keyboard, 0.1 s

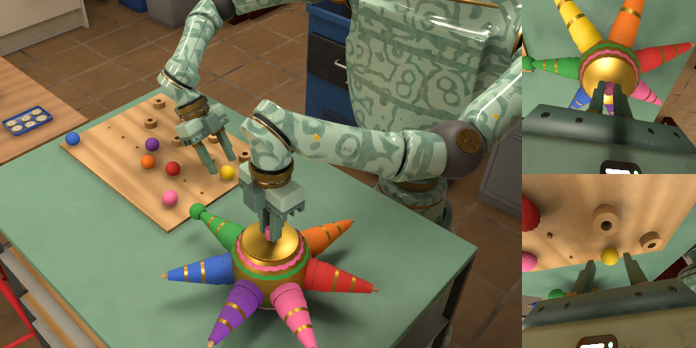R -101 794 958, 41 85 -34, 64 0 77, 50. L 6 687 650, -1 100 0, 64 1 -77, 16. Base. Camera 1700, -1 65 76, 100 2 0

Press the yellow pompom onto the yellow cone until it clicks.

R> d3 f6 s3 L> x16
